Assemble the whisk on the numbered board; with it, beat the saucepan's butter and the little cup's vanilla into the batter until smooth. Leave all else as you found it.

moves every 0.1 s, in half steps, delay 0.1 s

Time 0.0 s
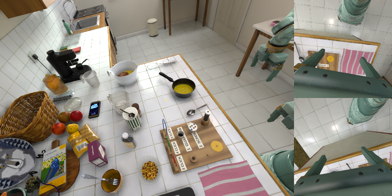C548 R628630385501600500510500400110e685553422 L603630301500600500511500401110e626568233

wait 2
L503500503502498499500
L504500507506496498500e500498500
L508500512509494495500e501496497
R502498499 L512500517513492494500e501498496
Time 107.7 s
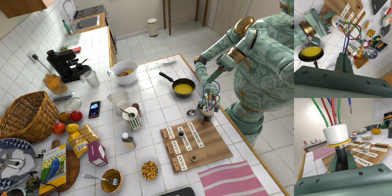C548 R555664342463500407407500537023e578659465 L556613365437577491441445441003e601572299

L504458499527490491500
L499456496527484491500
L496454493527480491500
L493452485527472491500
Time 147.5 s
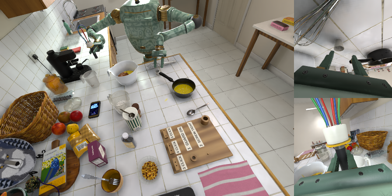C548 R371623492492500400400500508022e340622618 L500665471491580441573466441055e578606530

L500480500486560414500e400480434
L499480496490558413500e395482438
L499482496495556411500e392488443
L497490499508554411500e387492447
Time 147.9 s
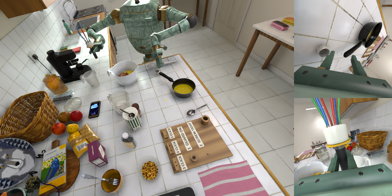C548 R371623492492500400400500508022e340622618 L504660463518572433516431430052e567600523

L494494500519548411500
L492496501525544411500
L489498504527542411500
L487500506528540415500
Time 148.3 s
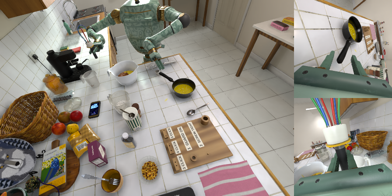C548 R371623492492500400400500508022e340622618 L507658455545561435456452424052e551595517

L485500507528538419500e379532473
L481502513524534433500e392538479
L478506522516526454500
L475512534511520477500
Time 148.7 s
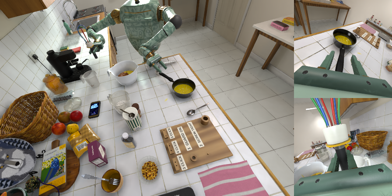C548 R371623492492500400400500508022e340622618 L509655448562543434429495430052e539594515

hold
hold
hold
hold
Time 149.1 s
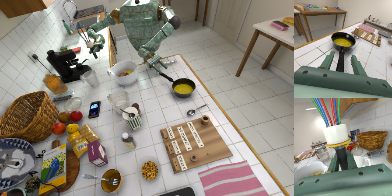C548 R371623492492500400400500508022e340622618 L509655447562541433427500432052e539594515

hold
hold
hold
L474520549
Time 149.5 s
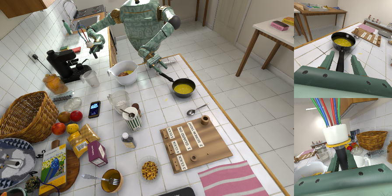C548 R371623492492500400400500508022e340622618 L509655447562541433427500432052e539594515

hold
hold
hold
L473522545508510510500
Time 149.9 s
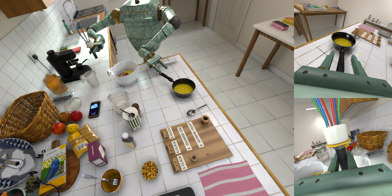C548 R371623492492500400400500508022e340622618 L509656447562541433427500432052e539594515

L475528540513510515500
L480536536522512522500
L484542533530514528500
L480546530535516530500
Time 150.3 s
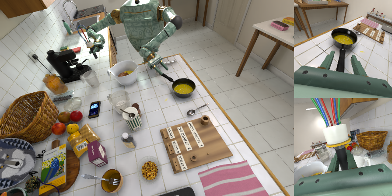C548 R371623492492500400400500508022e340622618 L511659445557555439427500432052e544596515

L477550531537516530500
L473552532532518525500
L469554534523520518500
L465552535515522512500
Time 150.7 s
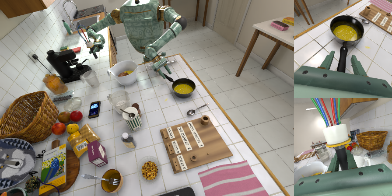C548 R371623492492500400400500508022e340622618 L516666439547572450427501432052e551599517

L458552539
L451544544
L441538551508522506500
hold
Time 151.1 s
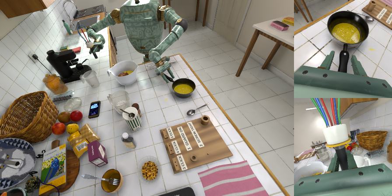C548 R371623492492500400400500508022e340622618 L520672435547573451427500432052e551603516

L432522563
hold
L431520563508522506460
L429520564508522506460
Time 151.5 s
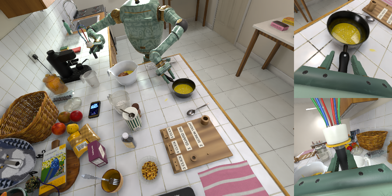C548 R371623492492500400400500508022e340622618 L521672435547573451427500431040e552603517

L429520566510524505460
hold
hold
L427520565508522506500
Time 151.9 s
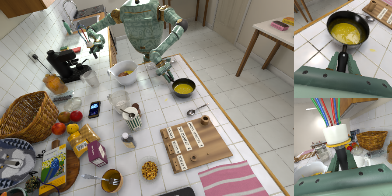C548 R371623492492500400400500508022e340622618 L521672435546574451427500432028e552603517

hold
hold
hold
hold
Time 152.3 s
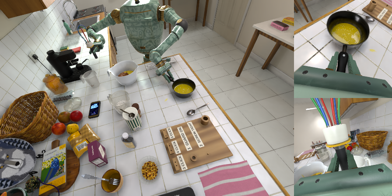C548 R371623492492500400400500508022e340622618 L521672435547573451427500431028e552603517

hold
L427520565
hold
L427520565
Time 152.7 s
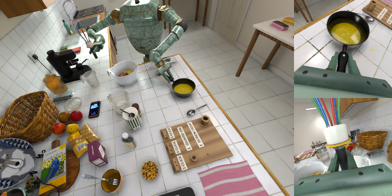C548 R371623492492500400400500508022e340622618 L520672435547573451427500432028e551603516

hold
hold
hold
hold
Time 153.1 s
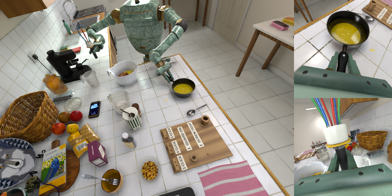C548 R371623492492500400400500508022e340622618 L520672435547573451427500432028e551603516

hold
hold
hold
hold
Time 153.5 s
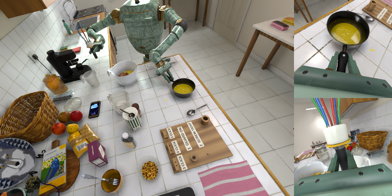C548 R371623492492500400400500508022e340622618 L520672435547573451427500432028e551603516

hold
hold
hold
hold
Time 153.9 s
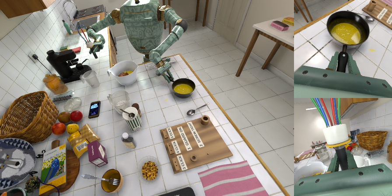C548 R371623492492500400400500508022e340622618 L520672435547573451427500432028e551603516

L429514564508522504500
L431506563505522503500
L431492563502524499500
L431482565499524498500
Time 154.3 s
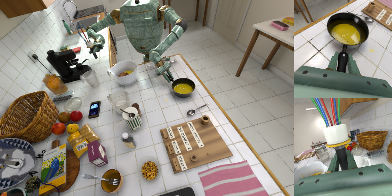C548 R371623492492500400400500508022e340622618 L520670436547572450427500431028e551602517

L427470567498528494500
L421464573501530496500
L410462583503534497500
L401462590504538499500
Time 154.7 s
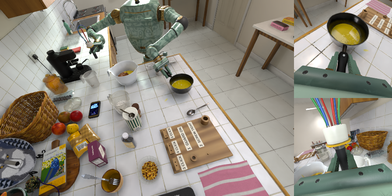C548 R371623492492500400400500508022e340622618 L515660439547569444423500436028e552597517

L397462596506542500500e435498484
L398462598507542502500e435496484
L400462597507540502500e433500482
L401462596506540500500e433500482
